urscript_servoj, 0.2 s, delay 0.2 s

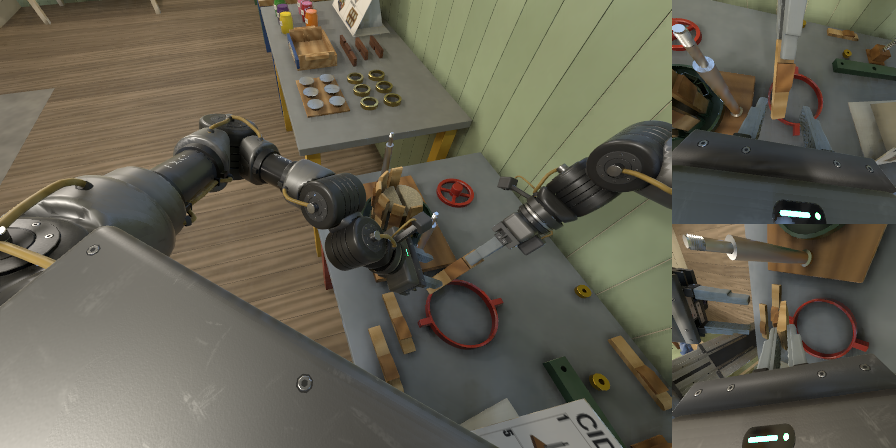R joints 88 22 -100 83 -68 34 96, 485 -86 173, -43 41 -80, 72 -38 -58, 11. L joints 65 27 -92 131 -39 -54 102, 419 -16 164, 44 -63 -65, -82 -58 1, 46. Torso joints 738. Base. Camera 114 33 683, 50 27 -82, 47 -88 0
servoj([1.5288, 0.3766, -1.7475, 1.4495, -1.1804, 0.5940, 1.6704]) # right
rq_move(230) # right
servoj([1.1328, 0.4715, -1.5996, 2.2794, -0.6837, -0.9353, 1.7836]) # left
rq_move(148) # left
set_torso([0.738])
set_base([0.000, 0.000, 0.0000])

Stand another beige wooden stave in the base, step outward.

servoj([1.7195, 0.1356, -1.9788, 1.2822, -1.2055, 0.6926, 1.1067]) # right
rq_move(255) # right
servoj([1.1394, 0.4671, -1.6017, 2.2808, -0.6916, -0.9359, 1.7973]) # left
set_base([0.000, 0.000, 0.0004])
